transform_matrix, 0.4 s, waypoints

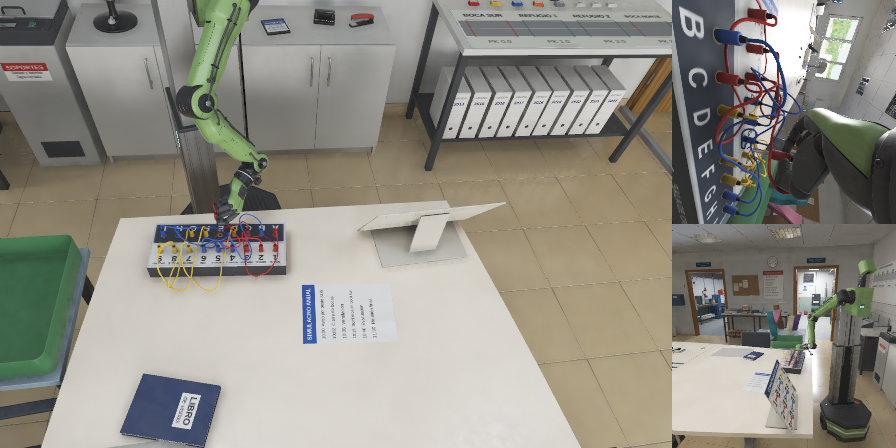R -144 -503 163, -89 3 -45, -4 -100 2, 1, tips 17 36 106, 20 58 108, 7 45 62, -10 43 55. Base. Camera -252 -1525 1358, 30 56 -77, 92 -38 8
matrix: 0.445 -0.044 -0.895 -0.144 -0.035 -0.999 0.032 -0.503 -0.895 0.017 -0.446 0.163; gripper: 0.001; thumb: 0.017 0.036 0.106; index: 0.020 0.058 0.108; middle: 0.007 0.045 0.062; ring: -0.010 0.043 0.055
base: 0.000 0.000 0.000

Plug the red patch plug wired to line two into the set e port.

matrix: 0.491 -0.110 -0.864 -0.145 -0.101 -0.992 0.070 -0.504 -0.865 0.053 -0.499 0.135; thumb: 0.019 0.046 0.101; index: 0.021 0.048 0.102; middle: 0.006 0.045 0.062; ring: -0.010 0.043 0.056
